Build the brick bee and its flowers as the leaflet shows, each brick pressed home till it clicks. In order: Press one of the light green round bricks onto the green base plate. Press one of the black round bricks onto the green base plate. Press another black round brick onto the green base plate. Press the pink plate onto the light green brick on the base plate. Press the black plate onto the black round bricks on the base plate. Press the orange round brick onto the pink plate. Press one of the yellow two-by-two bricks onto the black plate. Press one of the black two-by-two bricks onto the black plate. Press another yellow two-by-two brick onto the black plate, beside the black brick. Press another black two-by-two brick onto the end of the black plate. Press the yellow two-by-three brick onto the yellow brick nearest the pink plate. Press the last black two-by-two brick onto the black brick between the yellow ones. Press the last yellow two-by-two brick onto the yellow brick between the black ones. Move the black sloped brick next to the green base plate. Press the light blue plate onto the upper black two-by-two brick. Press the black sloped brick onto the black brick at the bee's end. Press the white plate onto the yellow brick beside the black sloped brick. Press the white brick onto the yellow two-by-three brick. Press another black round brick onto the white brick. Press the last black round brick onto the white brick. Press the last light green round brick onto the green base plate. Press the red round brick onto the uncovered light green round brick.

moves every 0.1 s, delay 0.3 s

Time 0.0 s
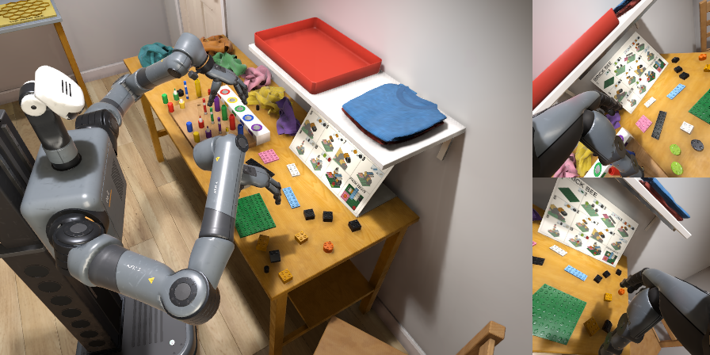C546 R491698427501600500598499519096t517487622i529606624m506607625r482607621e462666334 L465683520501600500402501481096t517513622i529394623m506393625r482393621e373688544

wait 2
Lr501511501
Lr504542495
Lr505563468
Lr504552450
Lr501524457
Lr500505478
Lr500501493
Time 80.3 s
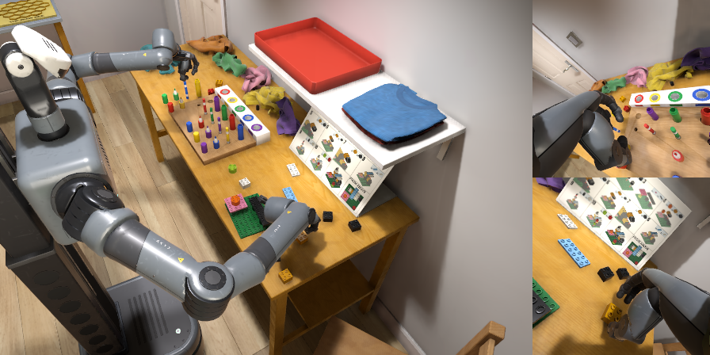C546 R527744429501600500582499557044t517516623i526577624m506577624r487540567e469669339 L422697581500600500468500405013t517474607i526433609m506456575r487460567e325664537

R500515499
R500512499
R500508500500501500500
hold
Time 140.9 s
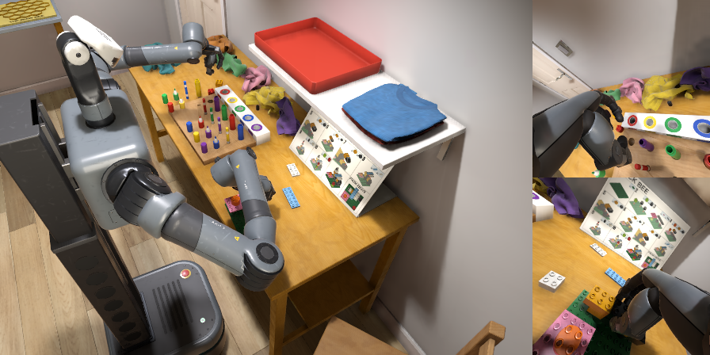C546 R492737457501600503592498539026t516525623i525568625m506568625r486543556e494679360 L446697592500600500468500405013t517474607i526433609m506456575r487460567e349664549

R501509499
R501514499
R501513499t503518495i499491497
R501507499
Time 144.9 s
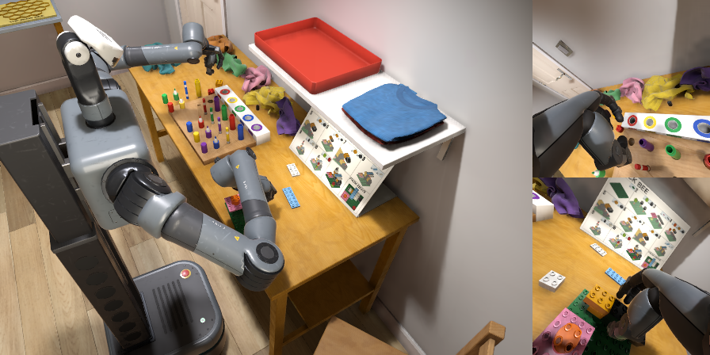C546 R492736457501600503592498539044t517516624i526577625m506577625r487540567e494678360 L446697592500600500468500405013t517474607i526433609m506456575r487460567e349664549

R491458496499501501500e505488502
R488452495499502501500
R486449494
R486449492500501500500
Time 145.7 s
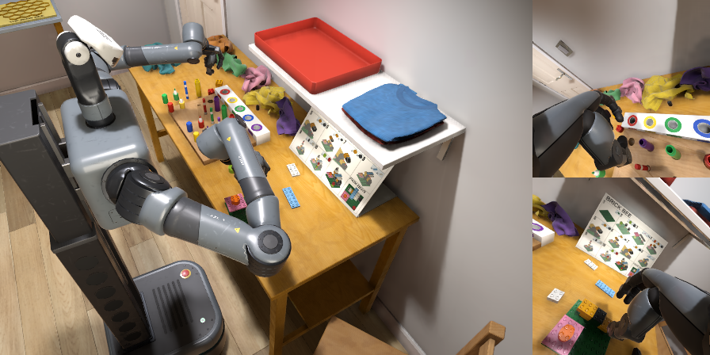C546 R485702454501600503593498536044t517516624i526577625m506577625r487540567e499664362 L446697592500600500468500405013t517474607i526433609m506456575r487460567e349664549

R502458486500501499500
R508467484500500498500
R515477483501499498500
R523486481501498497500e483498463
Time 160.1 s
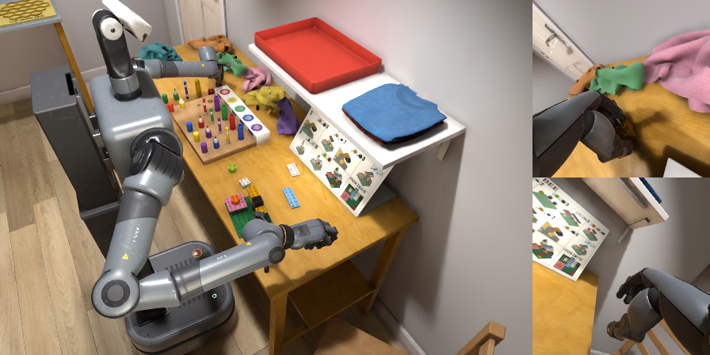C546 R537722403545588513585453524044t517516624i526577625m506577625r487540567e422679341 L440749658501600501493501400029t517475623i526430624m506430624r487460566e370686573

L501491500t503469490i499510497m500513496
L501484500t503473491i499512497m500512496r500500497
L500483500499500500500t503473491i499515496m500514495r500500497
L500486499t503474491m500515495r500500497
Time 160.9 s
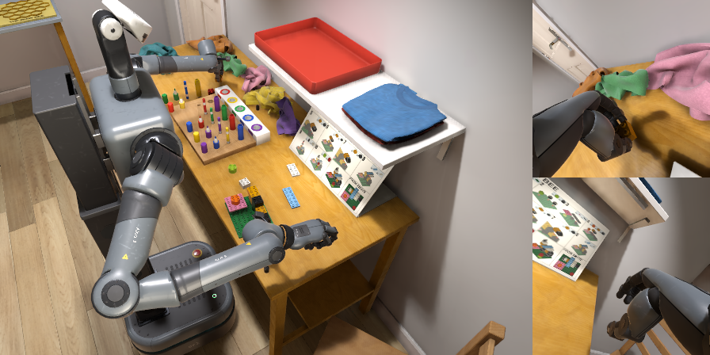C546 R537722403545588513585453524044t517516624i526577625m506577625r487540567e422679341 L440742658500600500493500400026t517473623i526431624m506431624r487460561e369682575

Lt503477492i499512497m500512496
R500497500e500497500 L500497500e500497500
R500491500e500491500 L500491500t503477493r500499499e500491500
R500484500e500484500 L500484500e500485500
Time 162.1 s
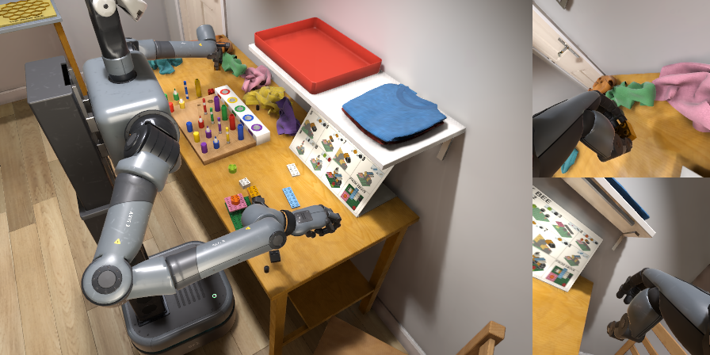C546 R537705403545588513585453524044t517516624i526577625m506577625r487540567e422662341 L440725658500600500493500400026t517473623i526431624m506431624r486457556e368665575

R500482500e500481500 L500481500e500481499
R500481500e500481501 L500481499e500481499
R500478500e500479500 L500479499e499479500
R500479500e500479500 L500479500e499479500
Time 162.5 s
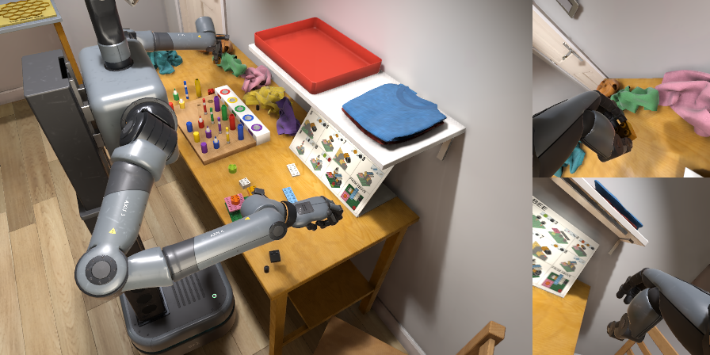C546 R537696403545588513585453524044t517516624i526577625m506577625r487540567e422654341 L440716658500600500493500400026t517473623i526431624m506431624r486457556e369657575

R500481500e500480500 L499480500e500480500
R500480500e499480501 L500480500e500480500
R500481500e499480501 L500482500e501480500
R500487500e499484501 L500487500e501484499
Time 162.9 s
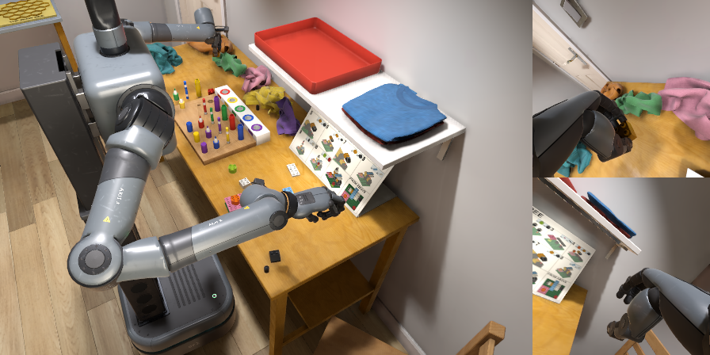C546 R537688403545588513585453524044t517516624i526577625m506577625r487540567e422647341 L440709658500600500493500400026t517473623i526431624m506431624r486457556e368650575

R500494500e500491501 Le501491499
hold
hold
hold
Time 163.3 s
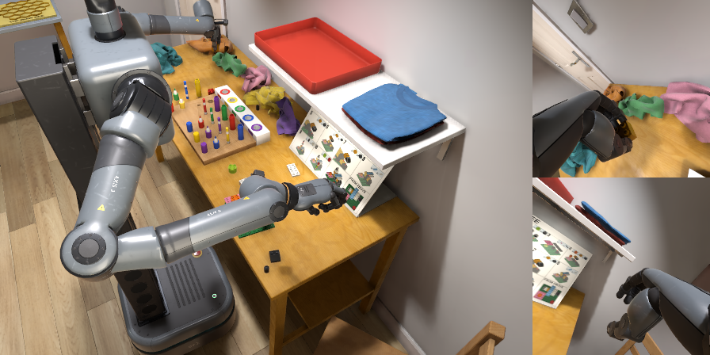C546 R537682403545588513585453524044t517516624i526577625m506577625r487540567e422639341 L440702658500600500493500400026t517473623i526431624m506431624r486457556e369642575

L500498500
hold
L502499492
L505499481500502500500
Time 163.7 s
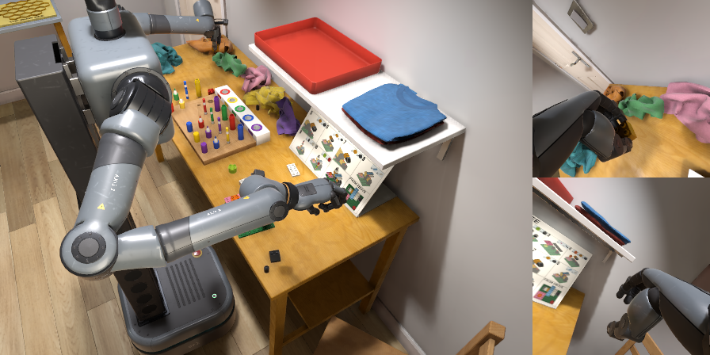C546 R537682403545588513585453524044t517516624i526577625m506577625r487540567e422639341 L440702658500600500493500400026t517473623i526431624m506431624r486457556e369641575

L507499469500503500500
L510500459500505500500
L512502452500506500500
L513503448500507500500e485500494
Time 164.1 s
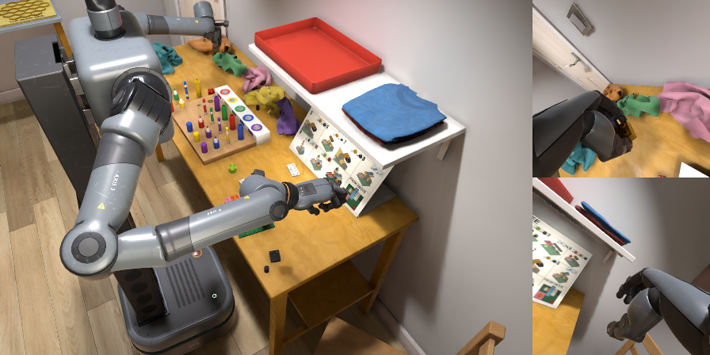C546 R537682403545588513585453524044t517516624i526577625m506577625r487540567e422639341 L442702650500600500491500400026t517473623i526431624m506431624r486457556e365641573

R500500500 L513504447499507500500e487500494
L513505448499507500500e490502494
L513506448499508500500e493505494
L513506448499508500500e495506495
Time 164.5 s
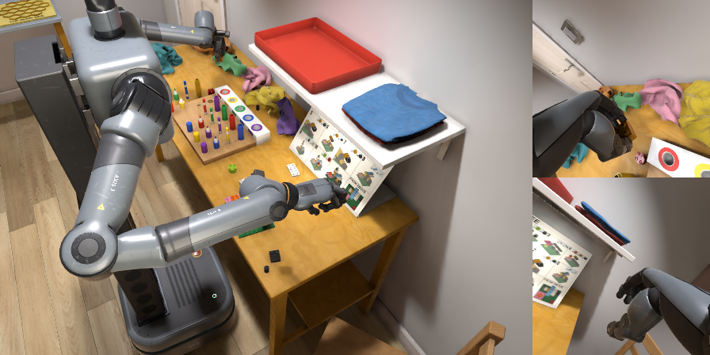C546 R537682403545588513585453524044t517516624i526577625m506577625r487540567e422639341 L448703628500600501481501402026t517473623i526431624m506431624r486457556e359642570

L514505448500508500500e499507496
L514505448500509500500
L514506448499509500500
L513506449499509500500
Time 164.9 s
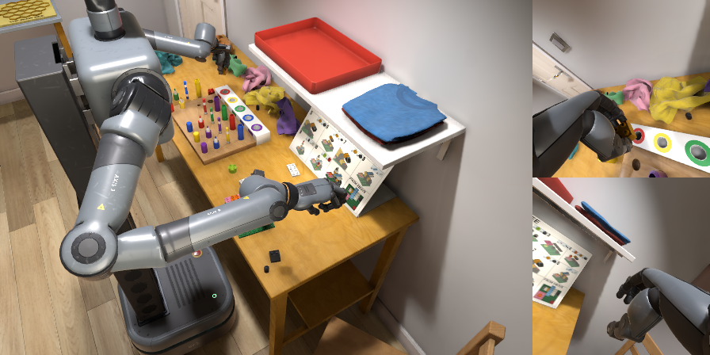C546 R537682403545588513585453524044t517516624i526577625m506577625r487540567e422639341 L454706606500600501470501405026t517473623i526431624m506431624r486457556e356644568

L513506448499509500500e506513496
L513506448499509500500e509514496
L514506448500509500500e511516495
L514506448500509499500e513518493
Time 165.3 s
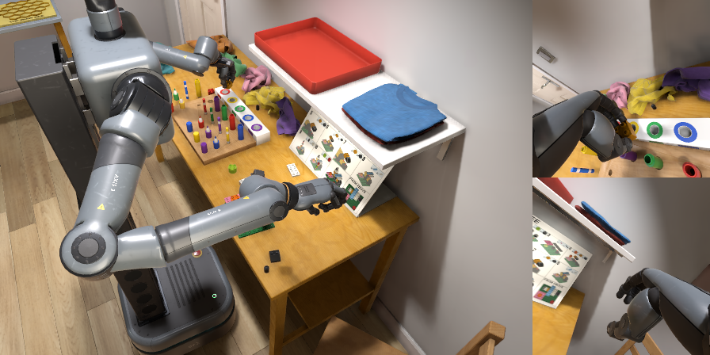C546 R537682403545588513585453524044t517516624i526577625m506577625r487540567e422639341 L459708586500600500458500409026t517473623i526431624m506431624r486457556e357648566

L513506448499509500500e514520492
L513507449499509500500e517521491
L514506448499509500500e519521490
L513507449500509500500e520521489
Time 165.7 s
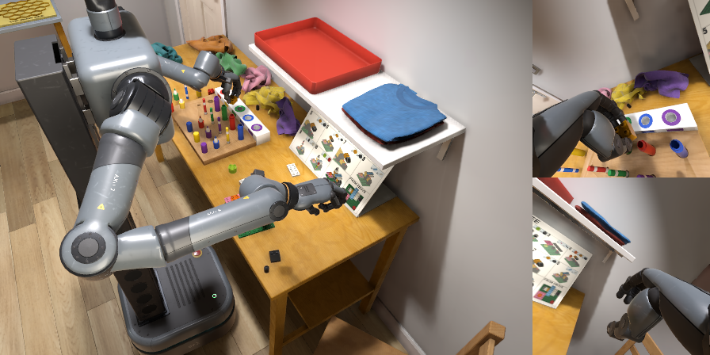C546 R537682403545588513585453524044t517516624i526577625m506577625r487540567e422639341 L465711560500600500445500416026t517473623i526431624m506431624r486457556e364658563

L513507448500510500500e521521487
L513507448499510500500e523520485
L513507448499509500500e524519484
L513507448499509500500e525519482
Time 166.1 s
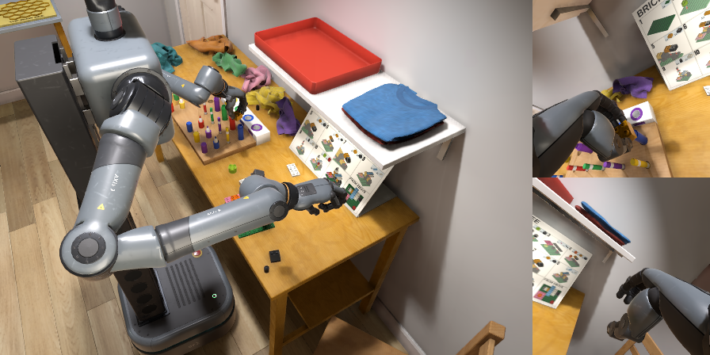C546 R537682403545588513585453524044t517516624i526577625m506577625r487540567e422639341 L471714541500600501436501424026t517473623i526431624m506431624r486457556e370665560

L514507449499509500500e526518481
L514507448500509500500e527516479
L513507448500509500500e527514478
L513507449499508499500e526512477
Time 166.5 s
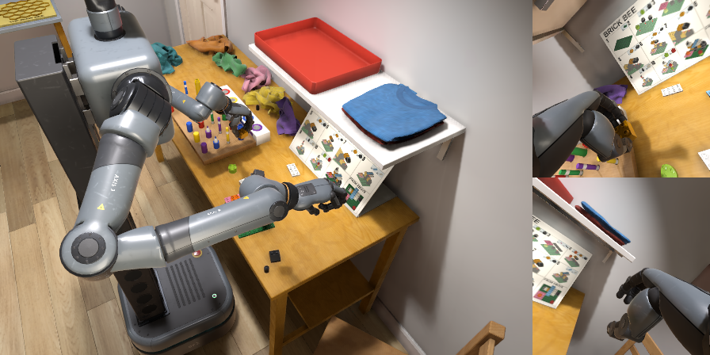C546 R537682403545588513585453524044t517516624i526577625m506577625r487540567e422639341 L477717515500600500424500435026t517473623i526431624m506431624r486457556e384675550

L513508449499508500500t501478493m500512496e526511475
L513507449500508500500e526509473
L513507448500508500500e526507472
L513508448499508500500e525505471
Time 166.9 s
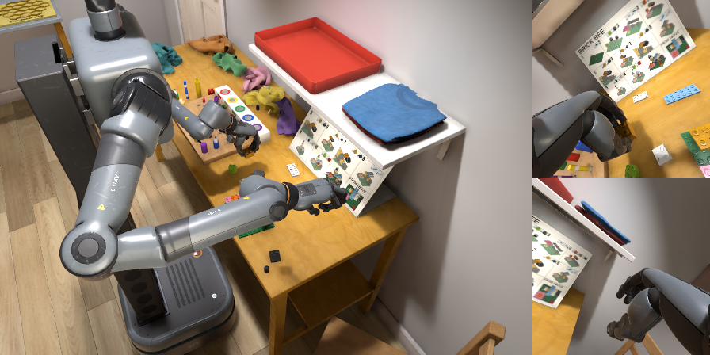C546 R537682403545588513585453524044t517516624i526577625m506577625r487540567e422639341 L483721493500600500417500444026t517473623i526431624m506431624r486457556e396681540

L513508448499508500500e525503470
L513508448499507499500e524501469
L512509451499506499500e522500469
L511509455499506500500t503479494e519498470
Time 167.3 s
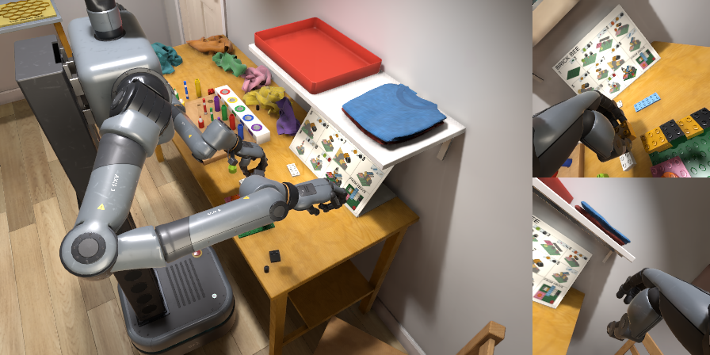C546 R537682403545588513585453524044t517516624i526577625m506577625r487540567e422639341 L489724470500600500411500455026t516473623i526431624m506431624r486457556e407683527

L509509465500505500500
L506509476500503500500
L503507487499502500500
Le507497502
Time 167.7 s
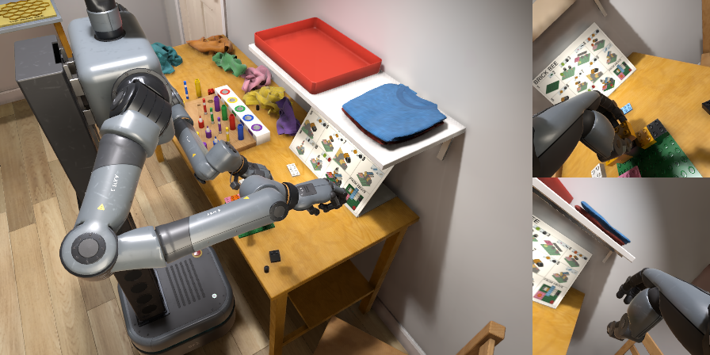C546 R537682403545588513585453524044t517516624i526577625m506577625r487540567e422639341 L493728452500600500408500462026t516473623i526431624m506431624r486457556e415683516

L500500500
L500500501e507497506
Le506498505
hold
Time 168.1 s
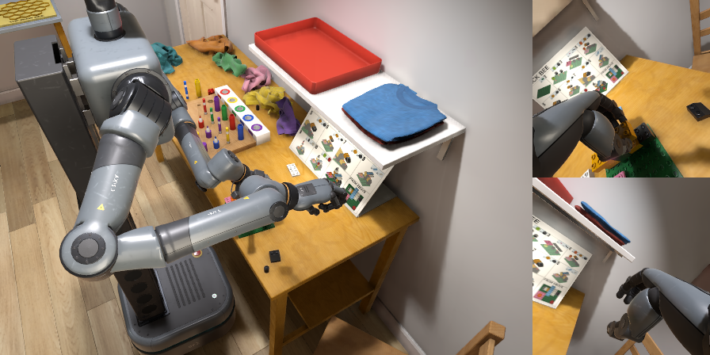C546 R537682403545588513585453524044t517516624i526577625m506577625r487540567e422639341 L495730447500600500407500464026t517474623i526431624m506431624r486457556e419681512

hold
hold
L499503504501500499500
L498507506
L498510505
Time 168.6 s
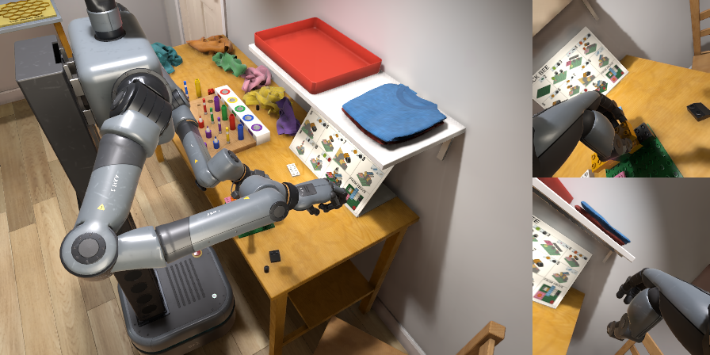C546 R537682403545588513585453524044t517516624i526577625m506577625r487540567e422639341 L495730447500600500407500464026t517474623i526431624m506431624r486457556e420681514

L499511503
L500512502501500500500
L500511500
L500506500
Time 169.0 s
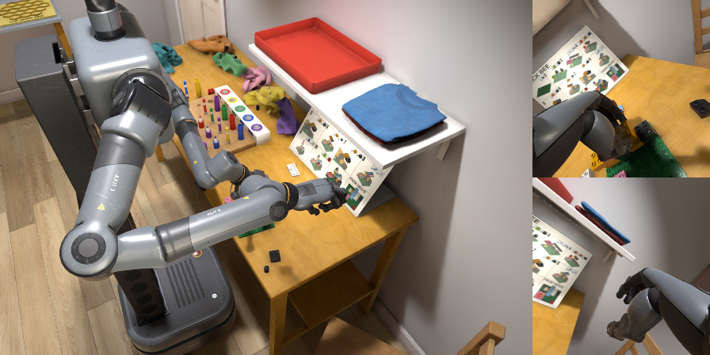C546 R537682403545588513585453524044t517516624i526577625m506577625r487540567e422639341 L494733449501600501407501464026t517474623i526431624m506431624r486457556e419681515

L500502500
hold
hold
hold
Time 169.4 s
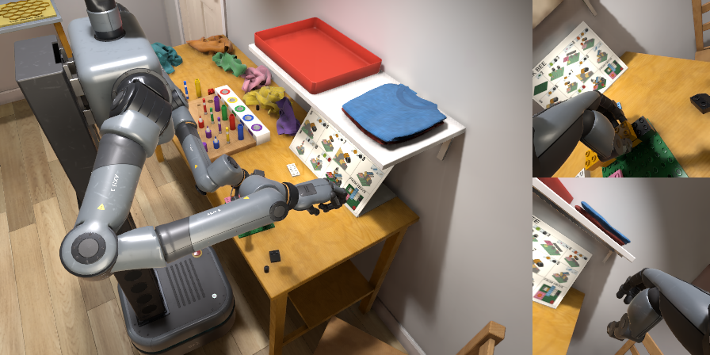C546 R537682403545588513585453524044t517516624i526577625m506577625r487540567e422639341 L494737449501600502407501464026t517474623i526431624m506431624r486457556e419681514

L500500501
L500499501
L500500501
hold
L499501501
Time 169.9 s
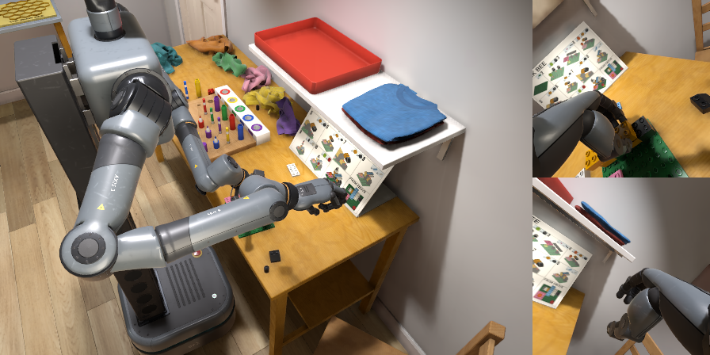C546 R537682403545588513585453524044t517516624i526577625m506577625r487540567e422639341 L494737450501600502407501464026t517474623i526431624m506431624r486457556e419681514

L499501501
L498501500
L499501499
L500501498
L502501498t503478493m500511496
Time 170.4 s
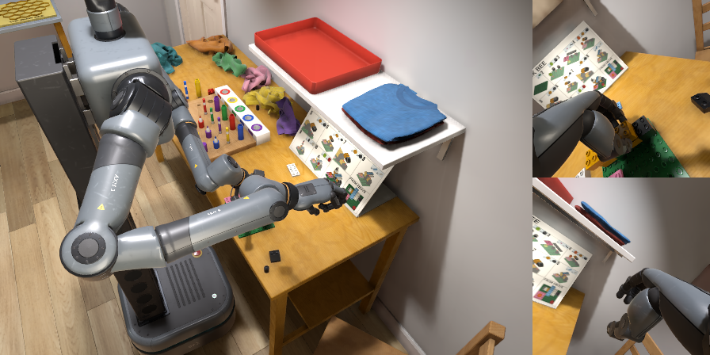C546 R537682403545588513585453524044t517516624i526577625m506577625r487540567e422639341 L494737450501600501407501464026t517474623i526431624m506431624r486457556e419681515

L502501500
L502501502
L501501502
L499503501t503476493
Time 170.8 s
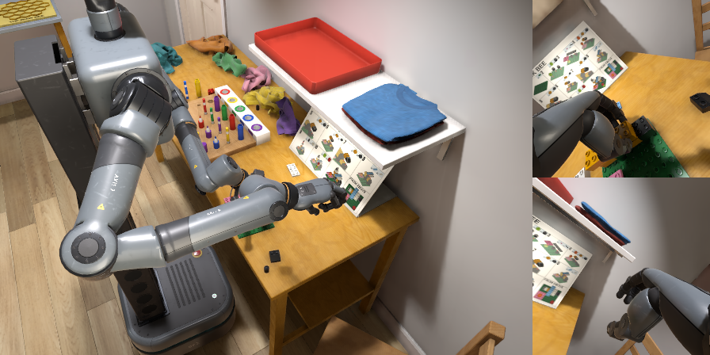C546 R537682403545588513585453524044t517516624i526577625m506577625r487540567e422639341 L494737449501600502407501464026t517474623i526431624m506431624r486457556e419681514

L499509500
L499514500
L499512500
L499511501
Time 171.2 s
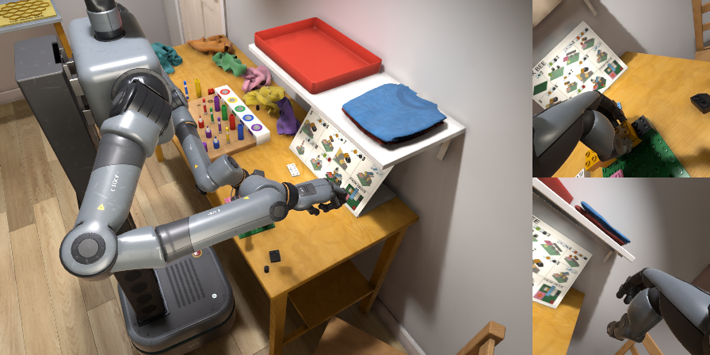C546 R537682403545588513585453524044t517516624i526577625m506577625r487540567e422639341 L494737450501600501407501464026t517473623i526431624m506431624r486457556e419681514

L500505501t503475491i499513497m500512496
L499500501t503474491m500513496e502499502
L499500501t503473491
hold
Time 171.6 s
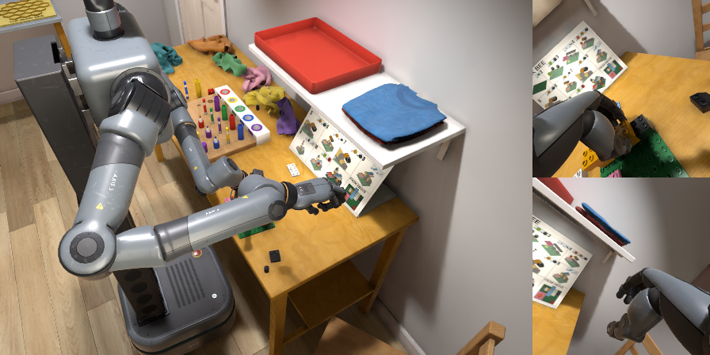C546 R536681403545588513585453524044t517516624i526577625m506577625r487540567e422639341 L494739450502600501407502464026t517473623i526431624m506431623r486457556e419681514

hold
Lt502481494i499510498m500509497
Lt501493498i500503499m500503499
L500500500t500501500i500499500m500499500
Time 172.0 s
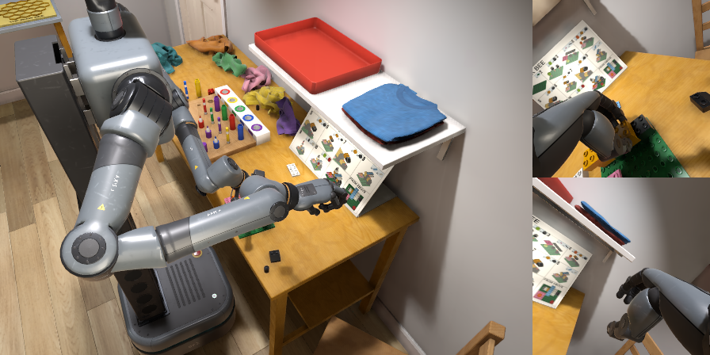C546 R537682403545588513585453524044t517516624i526577625m506577625r487540567e422639341 L494738450501600501407501464026t517473623i526431624m506431624r486457556e419681514

Lt500501500m500499500
L500500500t500501500i500498500m500498500
Lt500502500i500498500m500498500
Lt500507500i501494500m500494500r500501502
Lt500509500i501494500m500494500r500501505
Lt500506500i500497500m500496500r500502508
Li500499500
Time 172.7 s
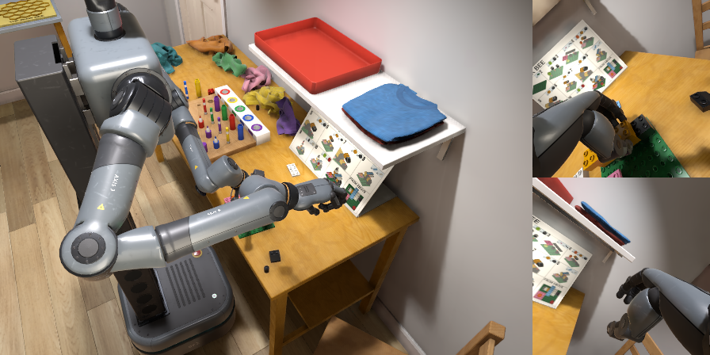C546 R537682403545588513585453524044t517516624i526577625m506577625r487540567e422639341 L494738450501600501407501464032t517476623i526428624m506428624r486457556e419681514

Lr500501505
Lr500500503
hold
hold
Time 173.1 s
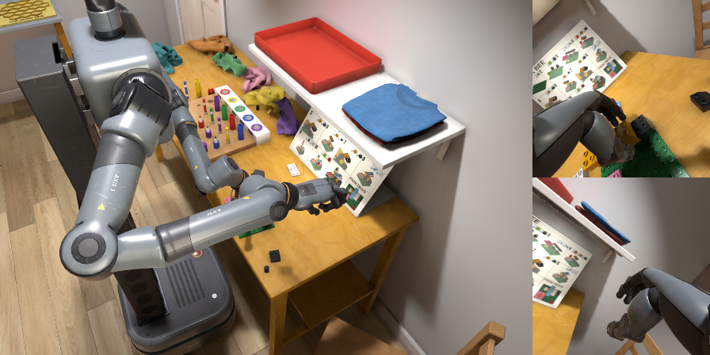C546 R537682403545588513585453524044t517516624i526577625m506577625r487540567e422639341 L494738450501600501407501464044t517483623i526423624m506423624r487460564e419681514

L500499500
L500495500
L500490501
L500485501
L500482502
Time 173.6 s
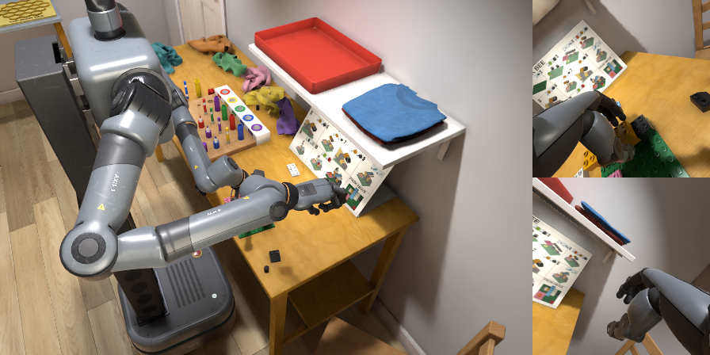C546 R537682403545588513585453524044t517516624i526577625m506577625r487540567e422639341 L494738450501600501407501464044t517484623i526423624m506423624r487460566e419681514

L501482508
L503484517
L504486525
L504487529499499501500e497498524
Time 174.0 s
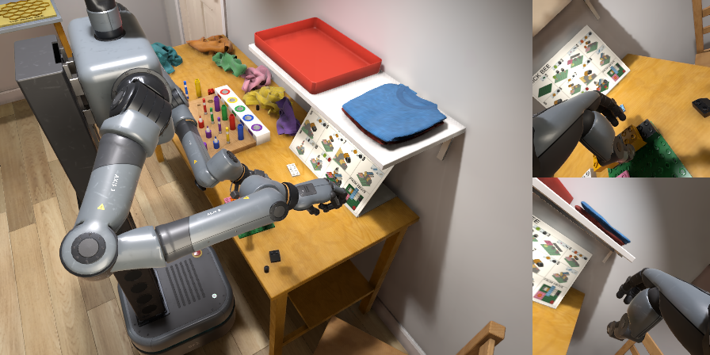C546 R537682403545588513585453524044t517516624i526577625m506577625r487540567e422639341 L494730451501600501407501464044t517484623i526423624m506423624r487460566e419681516

L504490527
L503493520499500500500
L501497510
hold
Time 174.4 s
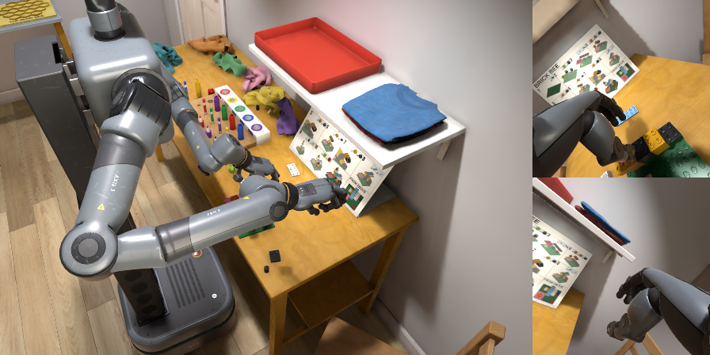C546 R537682403545588513585453524044t517516624i526577625m506577625r487540567e422639341 L496725462500600500407500463044t517484623i526423624m506423624r487460566e418680525

hold
hold
B500500499
B500500494
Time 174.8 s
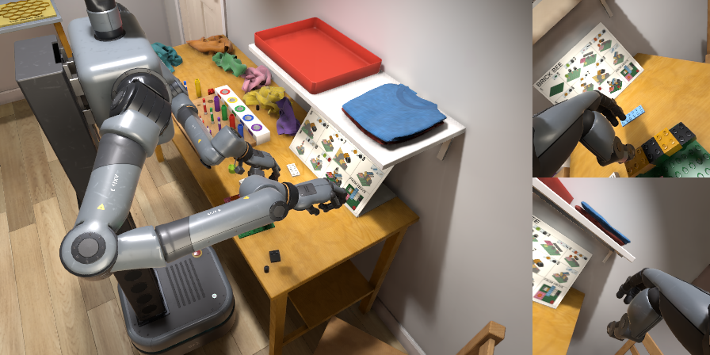C546 R537682403545588513585453524044t517516624i526577625m506577625r487540567e422639341 L496724465500600500407500464044t517484623i526423624m506423624r487460566e417680527

B500500484
B500500472
R499500498 B500500460
L500499499 B500500450
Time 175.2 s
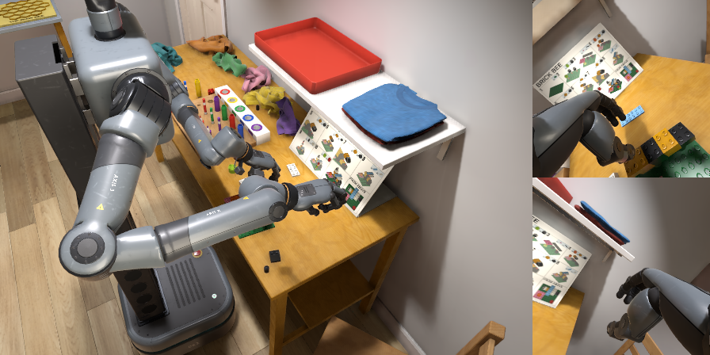C546 R536682401545588512585453522044t517516624i526577625m506577625r487540567e420639341 L497724463500600500406500465044t517484623i526423624m506423624r487460566e418680527

L500499499 B500500442
L500500499 B500500435
B500500429
R499500499 B500500424
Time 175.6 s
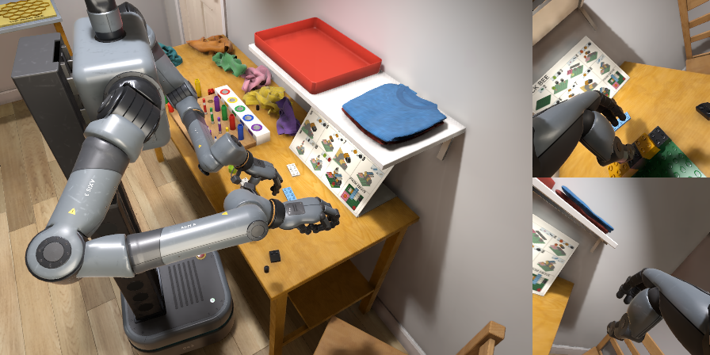C546 R527682381547588506588453510044t517516624i526577625m506577625r487540567e404638339 L497724449500600500402500479044t517484623i526423624m506423624r487460566e428680523

B500500420
B500500419
B500500421
B500500424
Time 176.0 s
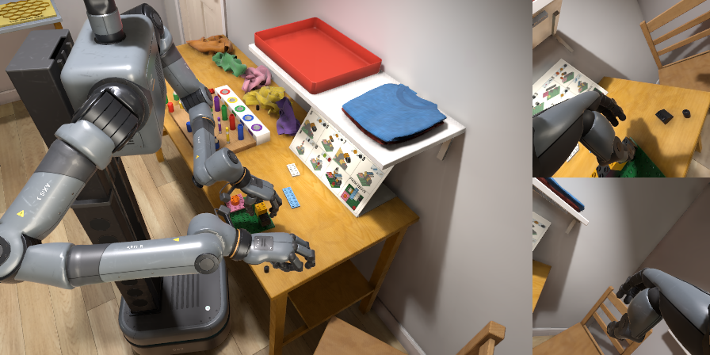C546 R508682354547588496588453491044t517516624i526577625m506577625r487540567e378638340 L494724427500600500400500501044t517484623i526423624m506423624r487460566e443680514

B500500427
B500500433
B500500440
R501500501 B500500449
